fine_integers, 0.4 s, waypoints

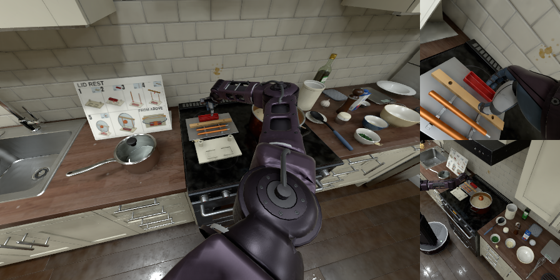R 487 -570 110, 0 1 -100, 81 -59 -1, 41, tips 13 14 104, 20 67 105, 5 69 105, -9 34 55, -18 33 49. Base. Camera 99 -67 580, 41 -53 -74, -79 -61 0
48690,-57017,10954,-27934,-14156,-64,4117,1280,1427,10426,1970,6728,10521,515,6881,10497,-853,3394,5480,-1830,3321,4928,0,0,0

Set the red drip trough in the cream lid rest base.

53775,-61285,8029,-28027,-14176,-94,4822,1283,915,10425,1970,6947,10522,516,6999,10484,-855,3389,5582,-1820,3337,4979,-7,-10,1
